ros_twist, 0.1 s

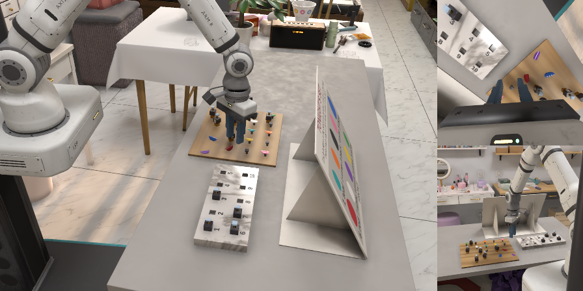R 579 73 92, 0 0 -100, -70 71 0, 31. Base. Camera 606 -848 699, -6 82 -57, 100 9 1

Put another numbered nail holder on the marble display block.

twist: {linear: {x: -0.003, y: 0.139, z: -0.012}, angular: {x: -0.01, y: 0.00, z: 1.74}}
gripper: {position: 0.031}
cmd_vel: {linear: {x: 0.000, y: 0.000}, angular: {z: 0.00}}
